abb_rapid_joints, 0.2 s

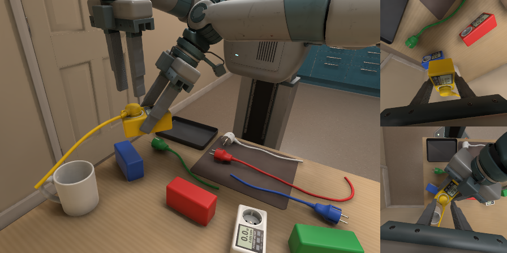R joints 106 20 -93 83 -72 94 -116, 643 -66 255, -5 3 -100, 2 100 3, 45. L joints 99 21 -98 114 -117 66 -112, 622 -52 172, 47 -31 -83, 55 83 0, 60. Torso joints 660. Camera 956 313 434, -72 -50 -49, -59 80 5
T_ROB_R: MoveAbsJ [105.5,20.3,-93.0,82.8,-72.4,93.8,-116.1], vmax, fine, tool0;
T_ROB_R: g_MoveTo 45.2;
T_ROB_L: MoveAbsJ [98.7,21.0,-98.2,114.4,-116.5,66.2,-112.2], vmax, fine, tool0;
T_ROB_L: g_MoveTo 59.7;
Set_torso [659.7];

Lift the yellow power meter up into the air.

T_ROB_R: MoveAbsJ [105.3,20.3,-93.0,83.0,-72.6,93.6,-115.9], vmax, fine, tool0;
T_ROB_L: MoveAbsJ [98.7,21.1,-98.2,114.5,-116.6,66.3,-112.0], vmax, fine, tool0;
T_ROB_L: g_MoveTo 49.6;
